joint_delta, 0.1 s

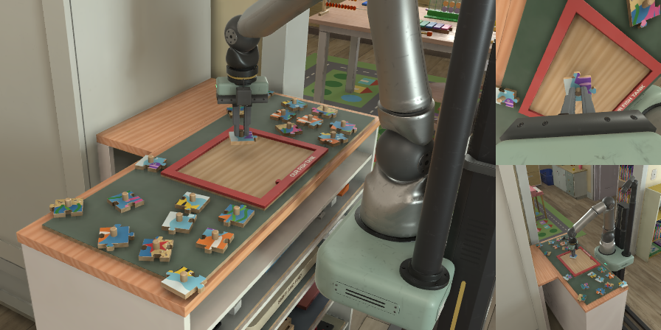R joints -66 12 -69 124 13 53 42, 413 13 82, -1 -1 -100, -80 -60 1, 11. Torso joints 373. Base. Camera -223 1082 643, 44 -77 -46, -86 -51 3

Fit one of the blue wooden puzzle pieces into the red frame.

R468569510455579525656489 B500500500
